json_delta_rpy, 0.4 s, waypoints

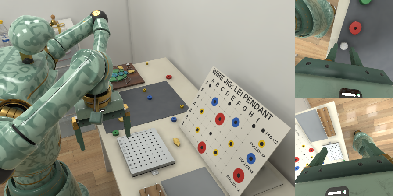R 419 -400 314, 0 1 -100, -97 -26 -1, 110. L 354 138 29, 0 -1 -100, 93 37 0, 37. Base. Camera 505 -966 812, 4 83 -56, 99 -9 -5

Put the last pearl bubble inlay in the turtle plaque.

{"right": {"position": {"x": -0.1, "y": 0.1, "z": 0.1}}, "left": {"position": {"x": 0.9, "y": -0.7, "z": -12.2}, "rotation": {"roll": 0.0, "pitch": -0.1, "yaw": 0.0}}, "base": {"forward": -0.1, "left": 0.1, "turn_left": 0.0}}
